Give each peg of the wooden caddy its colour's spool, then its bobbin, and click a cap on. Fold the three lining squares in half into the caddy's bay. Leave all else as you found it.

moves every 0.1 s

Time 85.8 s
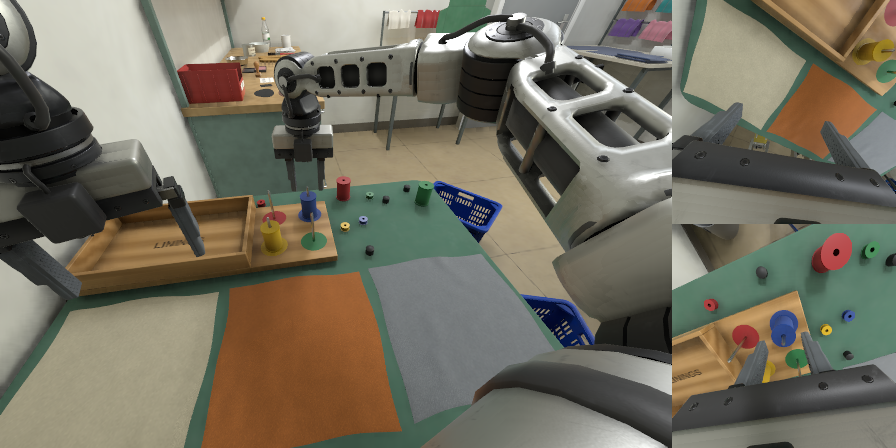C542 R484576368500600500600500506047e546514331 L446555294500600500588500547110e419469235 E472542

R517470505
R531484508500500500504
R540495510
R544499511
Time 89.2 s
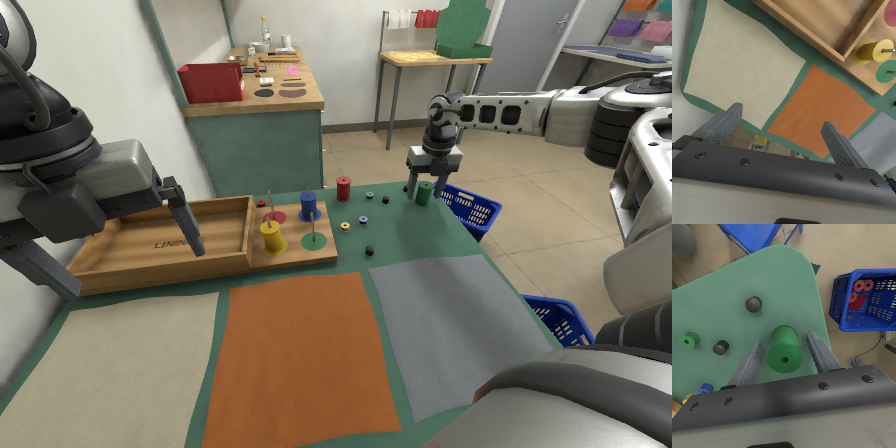C542 R556597386500600500600500506060e586526322 L446555294500600500588500547110e419469235 E472542

hold
hold
R500500500500500500467
hold
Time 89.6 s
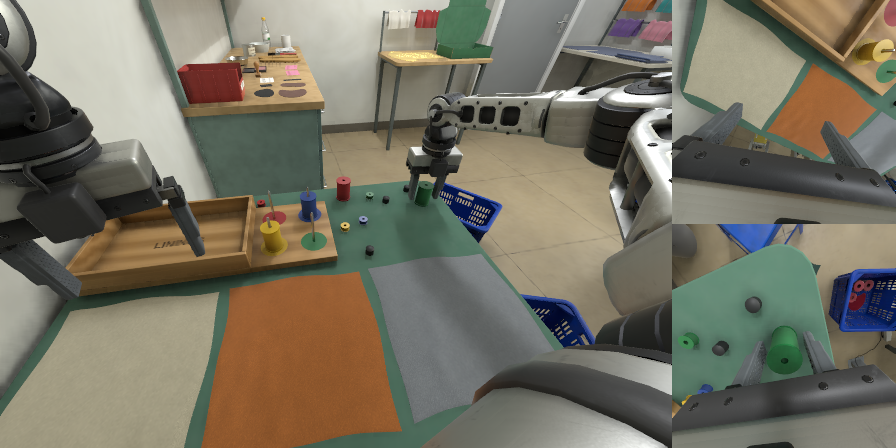C542 R557597386500600500600500506038e586526322 L446555294500600500588500547110e419469235 E472542

hold
hold
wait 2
R500494500
R500486500
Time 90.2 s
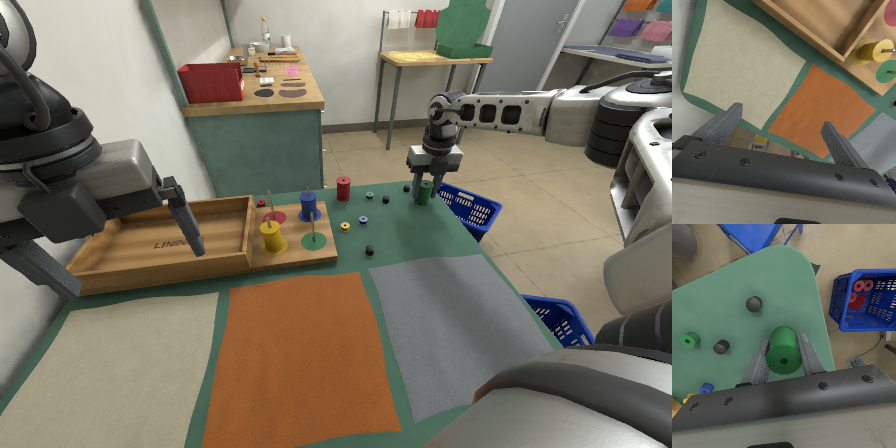C542 R556595386500600500600500506036e586525322 L446555294500600500588500547110e419469235 E472542

R500475500
R499468499e502487497
R493464496e502485496
R486463492e501486497
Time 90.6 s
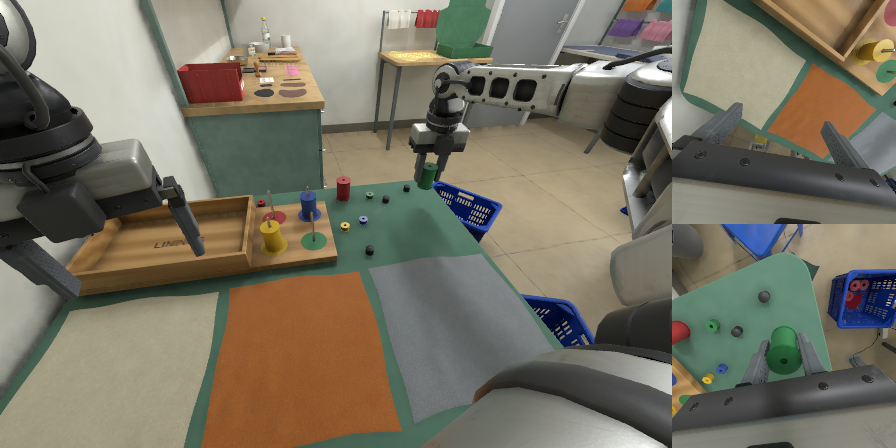C542 R555583386500600500600500506036e587521321 L446555294500600500588500547110e419469235 E472542

R480465488
R475468485
R472471483
R470474483
